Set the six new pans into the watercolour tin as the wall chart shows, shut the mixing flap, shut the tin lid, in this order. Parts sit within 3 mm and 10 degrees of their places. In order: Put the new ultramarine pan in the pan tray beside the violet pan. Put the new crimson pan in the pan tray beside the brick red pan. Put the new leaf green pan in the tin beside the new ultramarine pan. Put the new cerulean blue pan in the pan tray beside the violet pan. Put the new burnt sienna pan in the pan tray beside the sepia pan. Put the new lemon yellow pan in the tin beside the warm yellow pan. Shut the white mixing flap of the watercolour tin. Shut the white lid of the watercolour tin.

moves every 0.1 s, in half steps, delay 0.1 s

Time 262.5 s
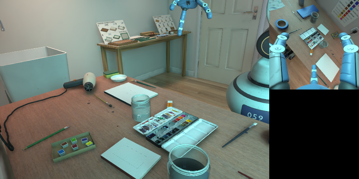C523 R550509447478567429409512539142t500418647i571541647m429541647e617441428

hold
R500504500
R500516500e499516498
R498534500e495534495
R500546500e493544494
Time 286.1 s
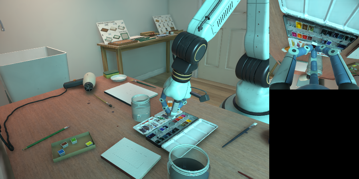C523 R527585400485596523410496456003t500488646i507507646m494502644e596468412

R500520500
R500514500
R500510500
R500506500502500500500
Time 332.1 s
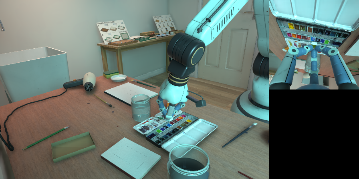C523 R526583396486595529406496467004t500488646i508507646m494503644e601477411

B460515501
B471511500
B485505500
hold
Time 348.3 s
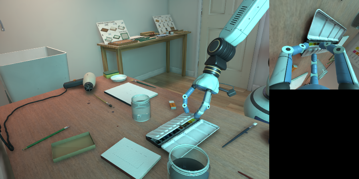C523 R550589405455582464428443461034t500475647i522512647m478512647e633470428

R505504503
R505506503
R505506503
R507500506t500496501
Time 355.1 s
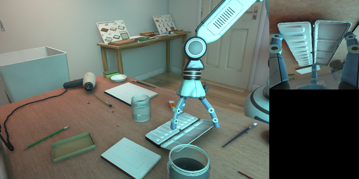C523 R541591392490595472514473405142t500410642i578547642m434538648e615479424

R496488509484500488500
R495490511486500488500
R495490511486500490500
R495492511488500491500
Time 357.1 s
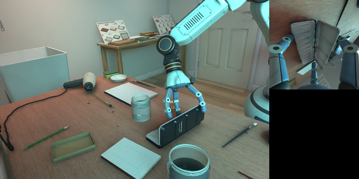C523 R538584399513582445505444417121t500429648i559534648m442533648e603485430

R484490496524474510500t500495499i506504499
R484490496526472511500i503502499
R484490496524474510500
R484490496524474510500
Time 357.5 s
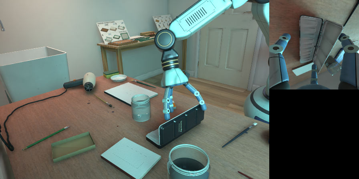C523 R534582398515592464527461412141t500421647i568540647m432539647e603486427

R485492502525476508500
R484496516526486504500
R484504531526496502500
R489514536525504506500
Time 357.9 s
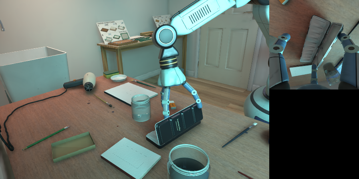C523 R531580400514598484543480412142t500421647i568540647m432539647e602488424

R494522533527508509500i500499500
R497528528531510508500i500498500m500501499
R499532522532510504500
R497530512527504499500
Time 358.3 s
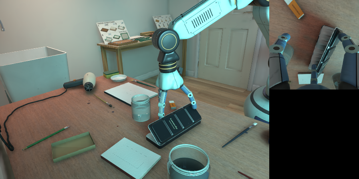C523 R529585408509599504539500408142t500421647i569540646m431539647e602489422

R496524507520502495500m500502500
R497514505511504497500
R498508508502508499500
R502502509500510498500m501500500
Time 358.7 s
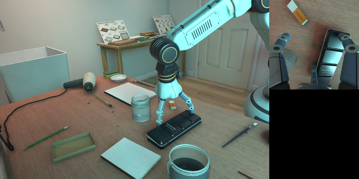C523 R528590411512597519536514408142t500421647i569539647m431540646e598493419

R502500507500510498500i500501500
Rm500499500
R500500502
hold
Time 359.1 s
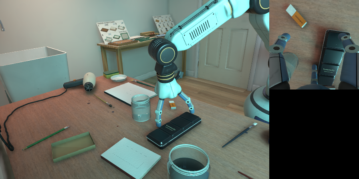C523 R529590412514597518530514405142t500421647i569540646m432540646e597494419

hold
R500490500
R502476500500500502500
R508464502496500509500
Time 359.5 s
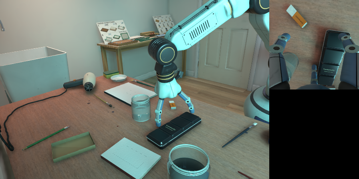C523 R528589412514597518530514406142t500421647i569540646m432539646e597493419

R514452503491500518500
R521434505488498524500
R525422506487498526500
R527422507489498520500
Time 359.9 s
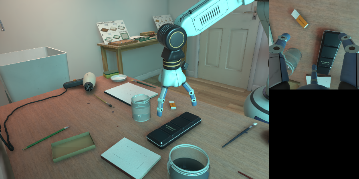C523 R530581412505599514529512405142t500421647i569540646m431539646e608483422

R525426506492500515500
R521438505496500509500
R517452504497500505500
R514468503497500503500
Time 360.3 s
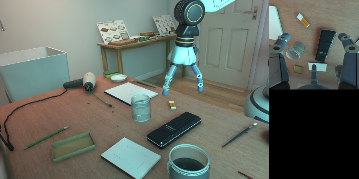C523 R536563414489599506528509404142t500421647i569540646m431539646e624474426

R512480503497500503500
R506490501
hold
hold
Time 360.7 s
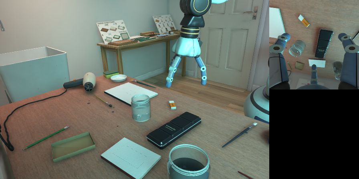C523 R538558414487599504528508404142t500421647i569540646m431539646e629471427

R500500500
hold
hold
hold
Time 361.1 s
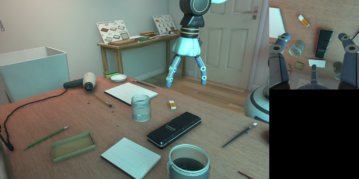C523 R538558414487599504528508404142t500421647i569540646m431539646e629471427

hold
hold
hold
hold
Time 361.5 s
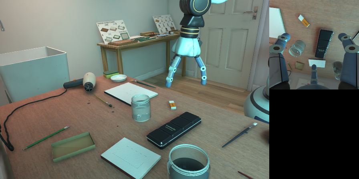C523 R538558414487599504528508404142t500421647i569540646m431539646e629471427

done
